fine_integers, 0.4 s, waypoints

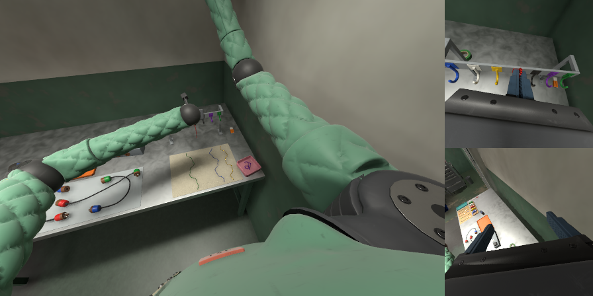R 1099 -189 706, 52 69 -50, 80 -60 0, 110. L 798 -173 241, 77 -23 -59, -28 -96 0, 3. Camera 140 -36 721, 60 -28 -75, -42 -91 0
109939,-18917,70552,-21346,-10734,-12337,11000,79794,-17296,24097,26673,-3872,13440,309

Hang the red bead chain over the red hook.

109903,-18915,70582,-21348,-10734,-12339,11000,79133,-19983,19726,26677,-3874,13435,0
